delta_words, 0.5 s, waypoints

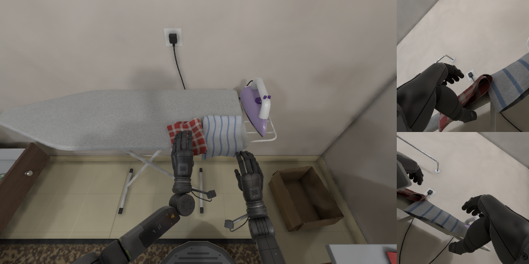R 148 577 339, -18 21 96, -4 -98 20, 81, tips 15 -1 124, 21 95 125, 4 95 125, -13 95 121, -27 93 108. L -38 549 414, 2 21 98, 0 98 -21, 81, tips 15 1 124, 21 -95 125, 4 -95 125, -12 -95 122, -27 -93 108. Base. Head 0 49. Camera 1438, 0 76 65, 100 0 0

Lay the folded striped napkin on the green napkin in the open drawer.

R up 1 tipaway 0t500500500i500500500m500500500r500500500l500503498 L up 16 near 10 tipaway 0 close 12t500499500i500500500m500500500r500500500l499497499 B500500500 E500500
